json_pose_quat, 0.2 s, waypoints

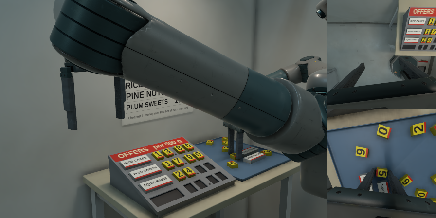R 553 -336 25, 0 -1 -100, 90 -43 0, 50. L 500 417 336, 0 0 -100, 0 -100 0, 128. Base. Camera -121 850 510, 67 -72 -20, -73 -68 -2
{"right": {"position": [0.553, -0.336, 0.025], "rotation": [0.002, 0.847, 0.532, -0.002], "gripper": 0.050}, "left": {"position": [0.500, 0.417, 0.336], "rotation": [0.000, 1.000, 0.000, -0.001], "gripper": 0.128}, "base": [0.000, 0.000, 0.000]}

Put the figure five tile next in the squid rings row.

{"right": {"position": [0.553, -0.335, 0.024], "rotation": [0.002, 0.847, 0.532, 0.002], "gripper": 0.034}, "left": {"rotation": [0.000, 1.000, 0.000, 0.000]}}
